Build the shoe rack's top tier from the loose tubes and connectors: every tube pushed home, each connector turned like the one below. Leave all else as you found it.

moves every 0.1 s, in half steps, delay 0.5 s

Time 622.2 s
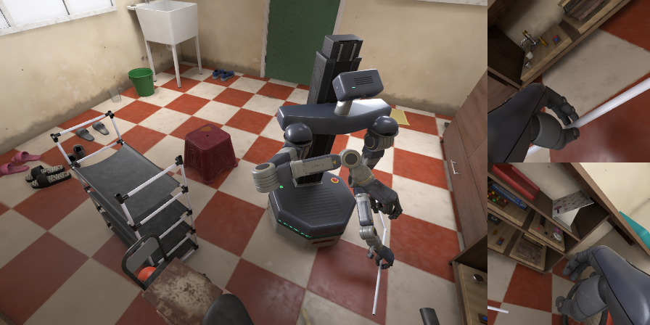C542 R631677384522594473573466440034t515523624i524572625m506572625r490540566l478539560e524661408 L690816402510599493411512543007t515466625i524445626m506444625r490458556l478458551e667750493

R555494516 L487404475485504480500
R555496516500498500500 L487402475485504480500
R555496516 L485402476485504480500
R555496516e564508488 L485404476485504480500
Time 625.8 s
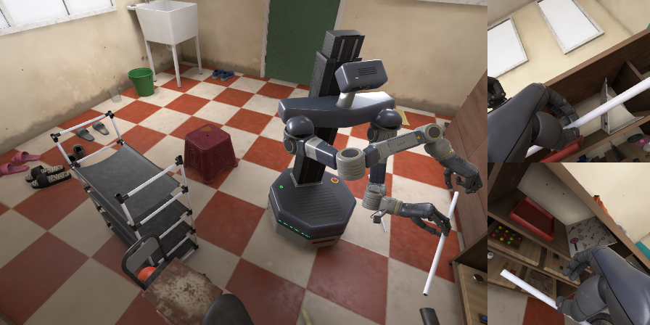C542 R701662402522594474573466441034t515523624i524572625m506572625r490540566l478539560e596641408 L676682368570536438468593519007t515466625i524445626m506444625r490458556l478458551e672733457

R499458503e499460498 L499456503e500458500
R498456501e500458500 L498454501e499458498
R498458501e500460500 L498458501e500458500
R498456501e499460498 L498458501e500458500
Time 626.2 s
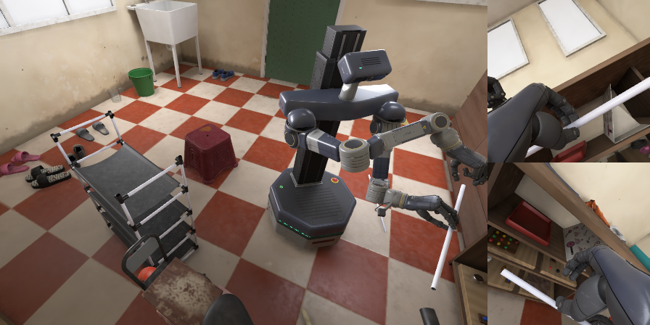C542 R701651402522594474573466441034t515523624i524572625m506572625r490540566l478539560e597632408 L676671368570536438468593519007t515466625i524445626m506444625r490458556l478458551e672723457

R499458503e499460498 L499458503e501458502
R499456503e500458500 L499456503e500458500
R499458503e500460500 L499458503e500458500
R498456501e500460500 L498456501e501458497
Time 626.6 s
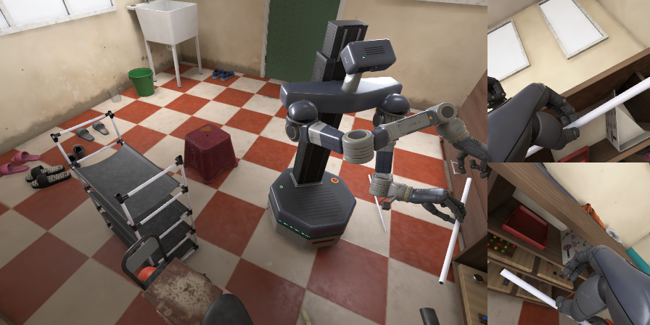C542 R701642402522594474573466441034t515523624i524572625m506572625r490540566l478539560e597622408 L676662368570536438468593519007t515466625i524445626m506444625r490458556l478458551e672714456

R498458501e499460498 L498456501e501458497
R498458501e499460498 L498458501e500460500
R499460503e499462498 L498462501e501460502
R499458503e499460498 L498460501e501460502
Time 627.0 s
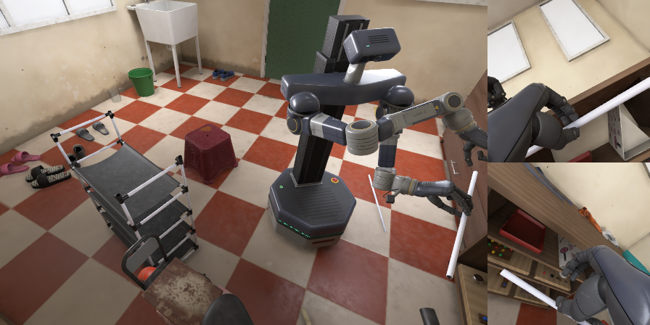C542 R701633402522594474573466441034t515523624i524572625m506572625r490540566l478539560e597613408 L676653368570536438468593519007t515466625i524445626m506444625r490458556l478458551e672705457

R499456503e500460500 L499456503e500458500
R498456501e500460500 L499454503e499458498
R498460501e499462498 L499458503e500460500
R498460501e499462498 L498460501e500460500
